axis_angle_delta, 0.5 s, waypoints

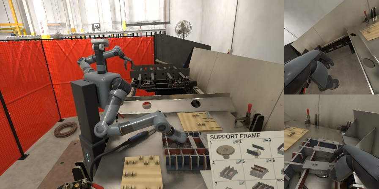R 169 -590 101, 33 23 -92, 48 -88 -4, 9, tips 18 29 123, 25 64 124, 6 45 63, -14 43 56. L 515 241 425, 0 -1 -100, -92 39 0, 45, tips 17 -16 123, 26 -78 125, 6 -77 125, -15 -78 121. Base. Camera -541 -1021 714, 65 68 -34, 70 -71 -5

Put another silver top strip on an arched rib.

right position: 0.0 -0.1 -0.8; rotation: 0.20 -0.93 -0.30 2.4; gripper: 0.0; thumb: 0.6 2.5 -0.9; index: -0.2 -2.4 -1.0; middle: 0.0 0.0 0.0; ring: 0.0 0.0 0.0
left position: 0.0 0.0 0.0; thumb: 0.0 0.0 0.0; index: 0.0 -0.1 0.0; middle: 0.0 0.0 0.0; ring: 0.0 0.0 0.0
base: 0.0 0.0 0.0
